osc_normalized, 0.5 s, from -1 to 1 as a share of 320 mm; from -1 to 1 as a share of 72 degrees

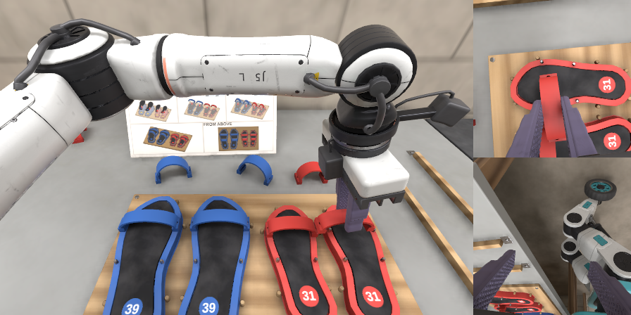R 210 -549 102, 7 61 -79, -99 11 0, 103. L 418 -102 107, 8 -23 -97, -95 -32 0, 25. Base. Camera 151 22 437, 72 20 -66, 26 -96 0

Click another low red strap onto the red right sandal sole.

[0.000, 0.000, 0.000, 0.000, 0.000, 0.000, -0.62, -0.012, -0.100, -0.036, -0.006, 0.001, -0.041, 1.00, 0.000, 0.000, 0.000]
